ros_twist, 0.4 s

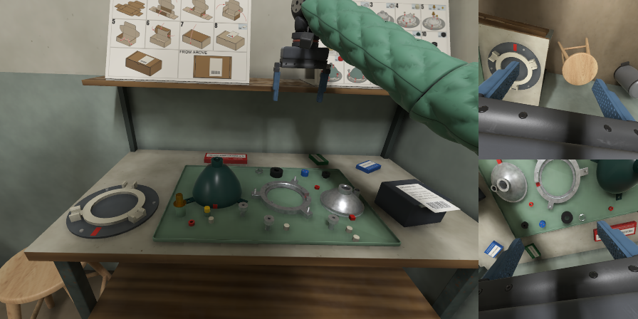R 862 -206 293, 0 0 -100, 0 100 0, 110. L 572 440 295, 0 0 -100, 0 100 0, 110. Base. Camera 246 -48 401, 90 -1 -44, 1 -100 3

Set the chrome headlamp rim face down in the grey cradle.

right_twist: {linear: {x: 0.000, y: -0.002, z: 0.000}, angular: {x: -0.01, y: 0.00, z: 0.00}}
right_gripper: {position: 0.110}
left_twist: {linear: {x: 0.000, y: -0.002, z: 0.001}, angular: {x: 0.00, y: 0.00, z: 0.00}}
left_gripper: {position: 0.110}
cmd_vel: {linear: {x: -0.013, y: 0.218}, angular: {z: -0.003}}
